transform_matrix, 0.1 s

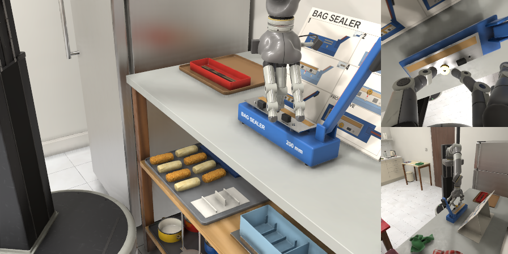R 746 -175 108, 0 0 -100, 16 -99 0, 33, tips 0 -30 176, 30 123 158, 0 27 178, -30 124 157. Base. Camera 666 -1195 547, -11 88 -46, 99 12 -1
matrix: 0.988 0.155 0.004 0.746 0.155 -0.988 -0.003 -0.175 0.003 0.003 -1.000 0.108; gripper: 0.033; thumb: 0.000 -0.030 0.176; index: 0.030 0.123 0.158; middle: 0.000 0.027 0.178; ring: -0.030 0.124 0.157
base: 0.000 0.000 0.000

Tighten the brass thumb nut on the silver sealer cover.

matrix: 0.810 0.587 0.004 0.746 0.587 -0.810 -0.001 -0.174 0.003 0.003 -1.000 0.108; thumb: 0.000 -0.029 0.176; index: 0.030 0.124 0.157
